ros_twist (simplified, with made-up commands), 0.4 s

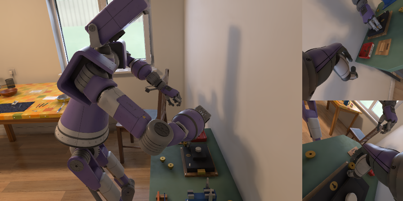R 407 -29 60, 0 0 -100, -33 94 0, 31, tips 15 24 124, 24 69 125, 6 70 125, -10 40 66. L 390 248 137, 34 6 -94, -71 67 -21, 10, tips 18 -29 107, 18 -64 108, 6 -44 74, -10 -41 66. Base. Camera 266 -961 686, -2 92 -38, 100 -1 -6

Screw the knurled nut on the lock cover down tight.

right_twist: {linear: {x: 0.001, y: 0.003, z: -0.001}, angular: {x: 0.01, y: 0.01, z: 2.00}}
right_gripper: {position: 0.029}
right_thumb: {thumb_x: 0.000, thumb_y: 0.005, thumb_z: 0.000}
right_index: {index_x: 0.000, index_y: -0.003, index_z: 0.000}
right_middle: {middle_x: 0.000, middle_y: -0.006, middle_z: 0.000}
right_ring: {ring_x: 0.000, ring_y: 0.000, ring_z: 0.000}
left_twist: {linear: {x: 0.000, y: 0.000, z: 0.000}, angular: {x: 0.00, y: 0.00, z: 0.00}}
left_gripper: {position: 0.010}
left_thumb: {thumb_x: 0.000, thumb_y: 0.000, thumb_z: 0.000}
left_index: {index_x: 0.000, index_y: 0.000, index_z: 0.000}
left_middle: {middle_x: 0.000, middle_y: 0.000, middle_z: 0.000}
left_ring: {ring_x: 0.000, ring_y: 0.000, ring_z: 0.000}
cmd_vel: {linear: {x: 0.000, y: 0.000}, angular: {z: 0.000}}
